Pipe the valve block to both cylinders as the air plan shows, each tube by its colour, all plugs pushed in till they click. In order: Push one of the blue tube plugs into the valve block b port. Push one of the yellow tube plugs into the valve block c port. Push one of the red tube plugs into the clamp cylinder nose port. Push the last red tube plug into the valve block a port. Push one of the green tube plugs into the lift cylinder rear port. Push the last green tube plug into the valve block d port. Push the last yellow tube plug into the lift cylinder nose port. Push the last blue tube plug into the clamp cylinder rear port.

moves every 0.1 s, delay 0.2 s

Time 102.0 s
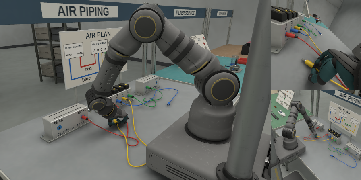C520 R482611443484593533590500544010t514523590i514555591m505537562e508505394

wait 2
Rt500505500i500495500
hold
Ri500495500
Ri500495500
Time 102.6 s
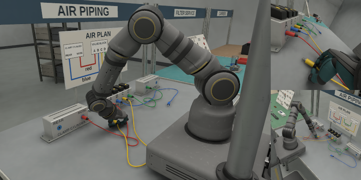C520 R482612443484593533590500544009t514524591i515554591m505537562e508506395

Ri500495500
Rt500501500i500495500
Rt500503500i500499500
Rt501502498i501498498m500500499
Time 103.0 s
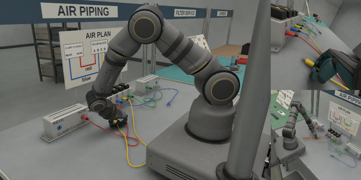C520 R482612443484593533590500544001t514528591i515548592m505537562e508506395

Rt501505497i501494496m500500497
Rt501507495i502491494
Rt501507496i502492496m500500497
Rt501508496i501492496m500500497
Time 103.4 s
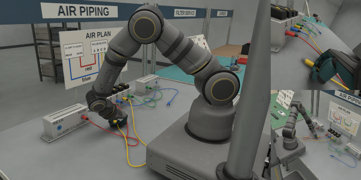C520 R482612443484593533590500544000t515529590i516546591m506537561e508506394

hold
Rt501508497i500492496m500500497
hold
hold
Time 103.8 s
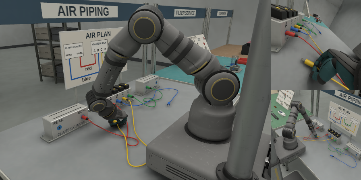C520 R482612443484593533590500544000t515530589i516545591m506537557e508506395

R500494501t502509496i502491495m500500498
R500487501
R502476503500499500500
R505468507500498500500t501509496m500501498
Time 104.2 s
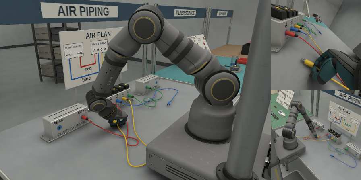C520 R482612443484593533590500544000t514529590i516545591m506537555e508506395

R514462519500497500500e526474502
R523461534500495500500
R533466547499494500500
R540473557499494499500
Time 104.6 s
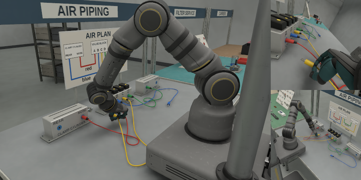C520 R483604445483593533589500545000t514529590i516545591m506538553e513500395

R545482562499494499500
R546488564500493499500
R547492565500493499500
R547495565500493499500e510497521
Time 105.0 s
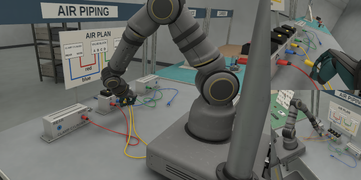C520 R493595460481593531586501551000t514529590i516545591m506538552e522493399

R547497566499493499500e506501522
R547499566499493500500
R547500566500493500500
R547501566500493500500
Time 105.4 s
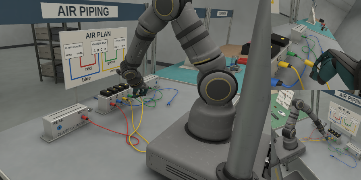C520 R507593479480594529582500557000t514529590i516545591m506538552e526492406

R547501567500493499500
R547502567500493499500
R547503567500493500500
R546504567500493500500
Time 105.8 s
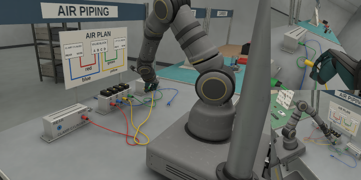C520 R520594498478594527578500562000t514529590i516545591m506538552e527494415

R545505568500493500500
R544507568500493500500
R541512567500493500500
R537516565500494500500e537535548
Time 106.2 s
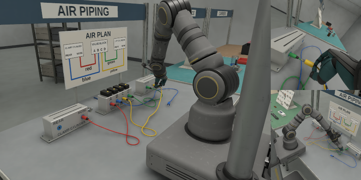C520 R534595517477594524573500568000t514529590i516545591m506538552e533499429

R526519558501495500500e532538542
R515519549e524538535
R502515536501498501500e515531525
R494509525e507523516
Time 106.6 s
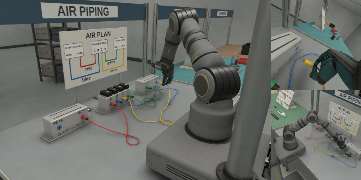C520 R546599537477595522569500573000t514529590i516545591m506538552e544508443

R491505515e502515509
Re500508504
hold
hold
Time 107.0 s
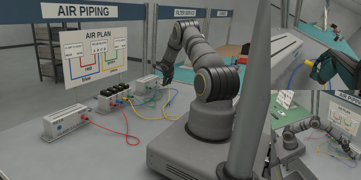C520 R546603546476594522567500574000t514529590i516545591m506538552e548516449

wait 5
R499500500
hold
hold
R498499502
R497499504501501501500
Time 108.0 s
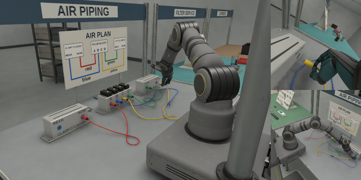C520 R545603547475594522567500574000t514529590i516545591m506538552e548517450

R497499506501501502500
R497499506502501502500
hold
R498499502
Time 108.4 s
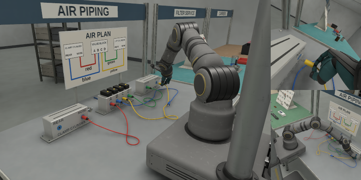C520 R544603548475594523568500573000t514529590i516545591m506538552e548517450

hold
hold
hold
R499500501500500501500
hold
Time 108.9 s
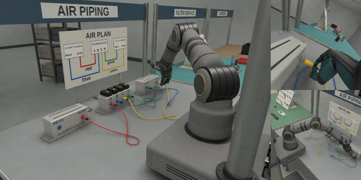C520 R544603549474593524568500573000t514529590i516545591m506538552e548518450

R498500502
R496500503
R495500504
R494500505
hold
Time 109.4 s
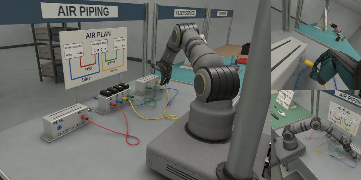C520 R543603549473593524568501573000t514529590i516545591m506538552e548518451

hold
hold
R497499501
hold
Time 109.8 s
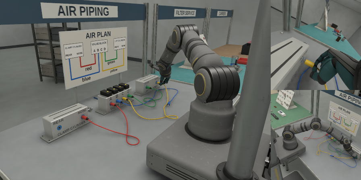C520 R543603550473593524568501573000t514530590i516545591m506538552e548520451

hold
R495499502
R493499503
R491500504
R490500504
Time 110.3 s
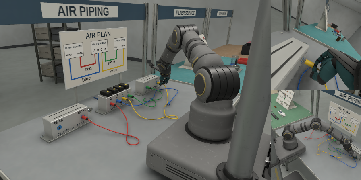C520 R542603550473593524568501573000t514530590i516545591m506538552e548520451

R489500505
R488499506
hold
hold
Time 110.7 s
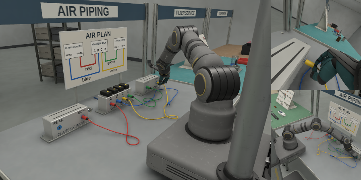C520 R541603551473593524569501573000t513530590i516545591m506538552e548521452

hold
hold
R491499503
R492499502
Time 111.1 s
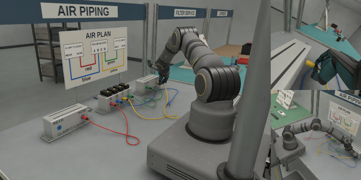C520 R541603552473593524569501573000t511530589i516546592m506538552e548522452

R492499501
hold
hold
hold
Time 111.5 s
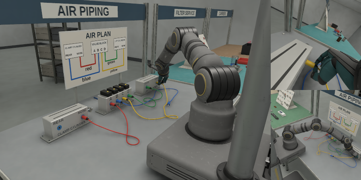C520 R540603552473593524569501573000t512530589i516546592m506538552e547522452

R496499500
R500499498
R502499497
R503499497
hold
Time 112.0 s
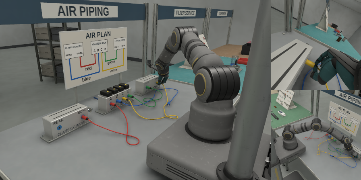C520 R540603552473593524568501573000t513530589i516546592m506538552e547521452

R502499498
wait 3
R501499499t501508497i501492495m500500501
R500499499t501503499i501498498m500499504
R500498499t500497500i499506499m500498507
R501496499t500495501i499508500m500499505
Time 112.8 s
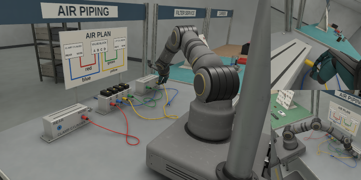C520 R540603551473593524568501573000t514530590i516546592m506538553e548520452

R503490497t500495501i499507500m500500503
R507484493m500501504
R515477483500497500500i500501500
R523474470500493500500
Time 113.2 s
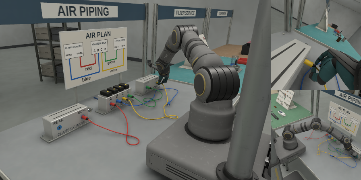C520 R541602551473593524568501573006t514526591i515553592m506536559e548520451

R526480451500487499500
R524491436499482499500
R518512432498480499500
R512529437498479499500e475485481
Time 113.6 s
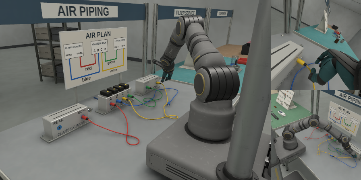C520 R546595544472593524564500577008t515525591i515554592m506537562e551509446

R507538452498482499500e472503495
R505537468499486499500e477512504
R504531483e483516509
R502527492e487517510
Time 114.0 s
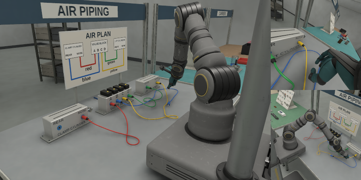C520 R550601525469594516547500588008t515525591i515554592m506537562e545502439

R501521497e489515509
R500516499500499500500e492513507
R498510499e493508504
R496505499e494504501
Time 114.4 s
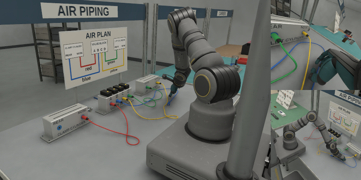C520 R551609521468594514541500591008t515525591i515554592m506537562e541507441

R493502497
R491501495
R487500493
R483500491
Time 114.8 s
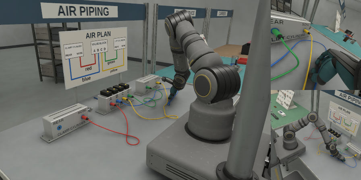C520 R550612520468594514540500592008t515525591i515554592m506537562e539509442

R478500489
R476500488
R477500488
R480499489
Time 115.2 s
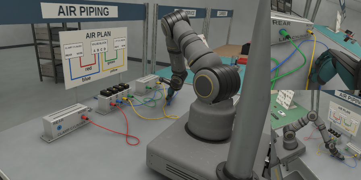C520 R546612518468594514540500592008t515525591i515554592m506537562e535508440

R488495491
R496489493
R503478493
R508468490
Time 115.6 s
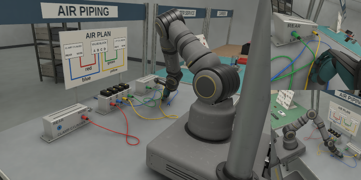C520 R540612515468594514540500592008t515525591i515554592m506537562e530508437

R510457486
R510453483
R507462486
hold
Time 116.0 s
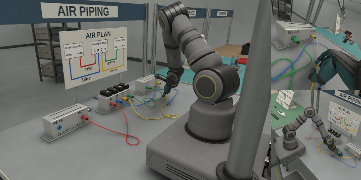C520 R541604512468594514540500592008t515525591i515554592m506537562e533501432

hold
hold
hold
hold
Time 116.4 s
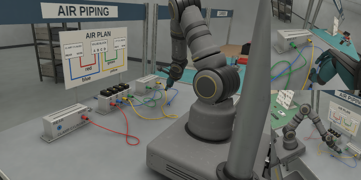C520 R543595508468594514540500592008t515525591i515554592m506537562e539494426

R501500498500493500500e515497502
R502500496500484500500
R504500494500473500500
R504499492501465500500
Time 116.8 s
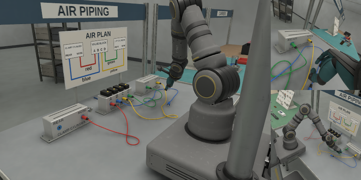C520 R543595508468594513538500592008t515525591i515554592m506537562e540493426

R504501490501459500500
R504502489501456500500
R504506488500455500500
R504509489500454500500
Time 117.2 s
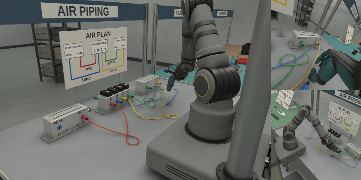C520 R544595506466594503505499600008t515525591i515554592m506537562e549492428

R503511491500454500500
R503513494500454500500
R502514496500454501500
R501515497500454501500
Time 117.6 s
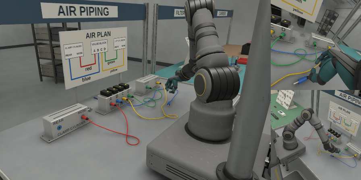C520 R545597502469594488459498591008t515525591i515554592m506537562e553496434

R500515498500454501500
R500514498500456501500e502537528
R500513498500461501500
R500511498500468501500
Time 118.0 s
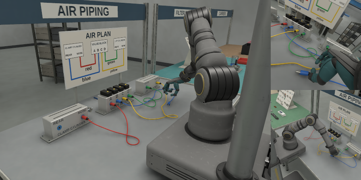C520 R546601501478594475421498562008t515525591i515554592m506537562e556506444

R499507499500478500500
R499504499
hold
hold
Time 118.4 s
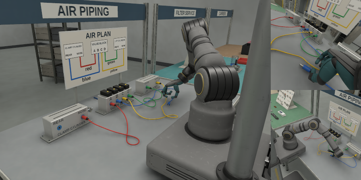C520 R546604500486594469406497533008t515525591i515554592m506537562e556515450

R500500500
hold
R500501500
R501507501
R501513501
R501517501501500501500
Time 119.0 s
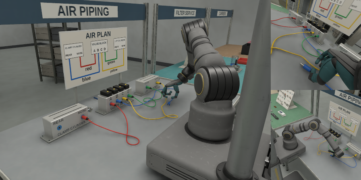C520 R546605500487594469405497531008t515525591i515554592m506537562e556516451

R501518501
R500516500
R500512500
R499508500
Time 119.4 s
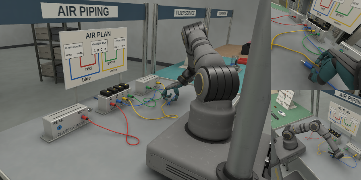C520 R546609501487594469405497531008t515525591i515554592m506537562e557519452

hold
hold
hold
Rt500503500i500497500
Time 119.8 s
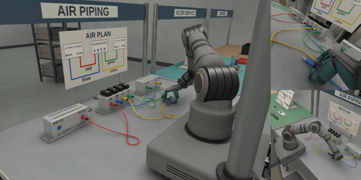C520 R546612501486594470405496531008t515525591i515554592m506537562e557521453

Rt500505500i501495500
Ri501495500
Ri501495500
Ri500495500
Rt499502500i500495500
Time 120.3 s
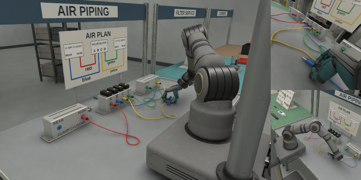C520 R546612501486594470405496531003t515528591i515550592m506537562e557521453

Rt500500499i500497499
Rt500505497i501493496m500500498
Rt501509495i502490494m500500497
Rt501507497i502493496
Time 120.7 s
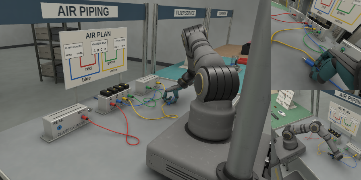C520 R546612501486594470405496531000t515529591i515547593m506537562e557521453

Rt501504499i501496498m500500497
Rt500504499
Rm500500497
hold
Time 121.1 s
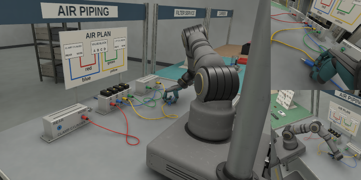C520 R546612501486594470405496531000t515530590i517546592m506537559e557521453

hold
R500494500m500500498
R499486500500501499500
R497475499499504499500
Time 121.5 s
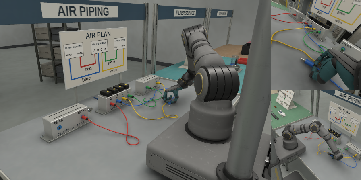C520 R546612501486594470405496531000t514530590i516546592m506537556e557521453

R492465497498509498500
R478459490497517498500
R462456482496523497500t501505498i501495497m500501499
R448460473494529496500t501506497i501494496
